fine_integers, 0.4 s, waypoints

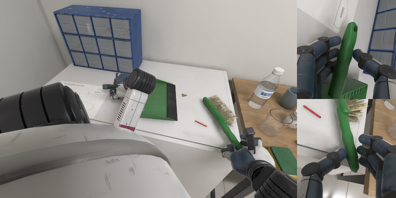R 553 141 824, 56 57 -60, 82 -48 31, 17, tips 0 -8 142, 23 29 147, 0 26 150, -23 29 146. L 322 605 840, -17 79 -59, 30 61 73, 21, tips 0 19 144, 23 -18 146, 0 -19 146, -23 -12 146. Camera 183 71 1272, 36 63 -69, 86 -50 0
55336,14121,82406,-22000,-14999,-12975,1676,0,-804,14227,2303,2904,14652,0,2642,15024,-2303,2940,14641,32156,60494,83969,-2894,-25487,-12440,2087,0,1945,14429,2303,-1775,14634,0,-1912,14593,-2303,-1203,14607

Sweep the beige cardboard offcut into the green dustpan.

53319,11385,80707,-21716,-15212,-12921,264,0,-24,13868,2303,2852,14658,0,1192,14659,-2303,2911,14729,32189,60494,84033,-2881,-25508,-12443,683,0,1370,14233,2303,-1449,14480,0,-1341,14399,-2303,-924,14450
